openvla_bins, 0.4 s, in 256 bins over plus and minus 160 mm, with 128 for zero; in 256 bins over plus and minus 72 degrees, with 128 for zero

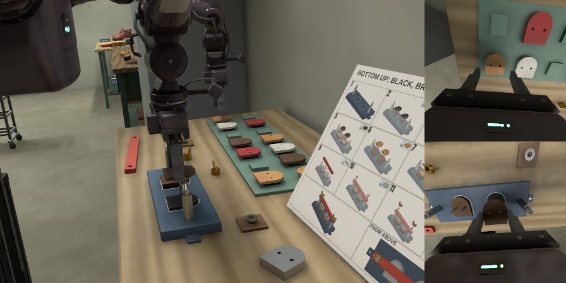R -69 51 825, 6 95 31, 22 29 -93, 53. L 22 -119 1408, 7 95 31, 19 29 -94, 67. Base. Camera 398, -7 -95 -31

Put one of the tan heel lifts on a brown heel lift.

128 128 128 128 128 128 100 129 128 130 128 128 128 155 128 128 128
